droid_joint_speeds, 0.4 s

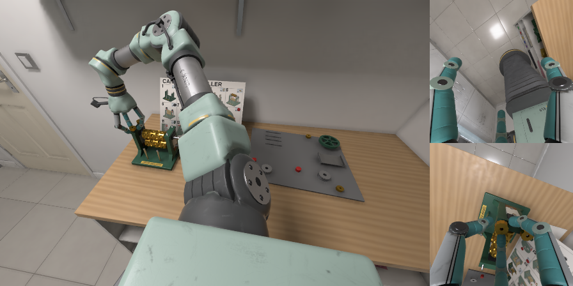R joints -44 124 15 74 -78 80 -108, 472 -569 167, 0 0 -100, -18 -98 0, 32, tips 0 -24 146, 21 12 147, -21 12 147. L joints 129 10 -94 75 -99 129 -68, 452 11 433, 0 0 -100, 0 -100 0, 142, tips 0 82 147, 71 -41 147, -71 -41 147. Torso joints 399. Base. Head -80 42. Camera 41 -85 581, 13 -73 -67, -98 -18 0

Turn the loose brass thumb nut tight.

[-0.03, -0.03, 0.08, -0.02, -0.07, 0.07, -0.84, 0.87, 0.000, 0.012, -0.001, -0.014, -0.006, -0.002, 0.015, -0.008, -0.002, 0.00, 0.00, 0.00, 0.00, 0.00, 0.00, 0.00, 0.00, 0.000, 0.000, 0.000, 0.000, 0.000, 0.000, 0.000, 0.000, 0.000, 0.000, 0.000, 0.000, 0.000, 0.00, 0.00]
